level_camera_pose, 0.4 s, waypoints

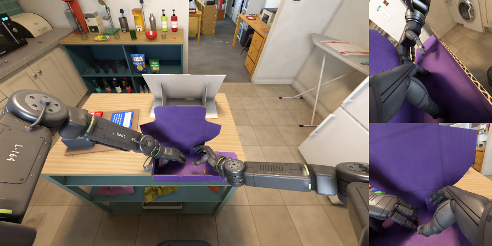R 46 575 335, -78 62 13, 17 0 99, 59, tips 12 3 104, 18 76 106, 3 75 105, -10 76 102, -23 76 91. L -52 619 317, 3 100 1, -98 3 -19, 81, tips 13 7 103, 18 -89 104, 3 -90 106, -11 -90 102, -23 -88 86. Base. Head 0 47. Camera 1493, 0 73 68, 100 0 0
R511644334422562513517500599059t500500500i500500500m500500500r500500500l500500500 L487655329503600501402503481081t500500500i500500500m500500500r500500500l500500500 B500500500 E500500

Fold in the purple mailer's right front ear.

R532644329422563504505499600060i499500499m500501500l500501500 L487656330500600500402500481081t499499500m499500500
